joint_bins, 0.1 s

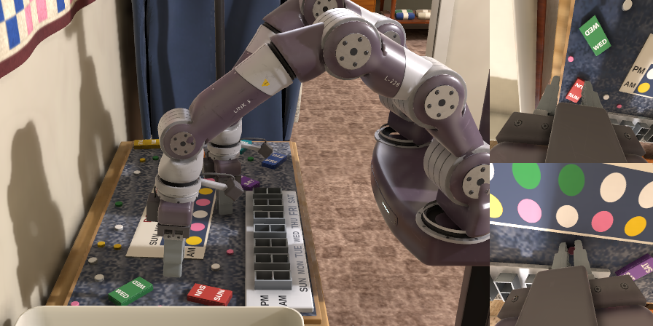R joints -18 35 13 94 0 36 3, 468 -58 809, 1 0 -100, 27 -96 0, 13. L joints 10 31 16 77 1 50 -10, 540 268 890, 9 1 -100, 0 -100 -1, 40. Torso joints 599. Base. Camera 430 1117 1466, 0 -90 -43, -100 0 0

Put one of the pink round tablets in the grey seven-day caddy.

128 128 128 128 128 128 128 33 128 128 128 128 128 128 128 110 128 128 128 128
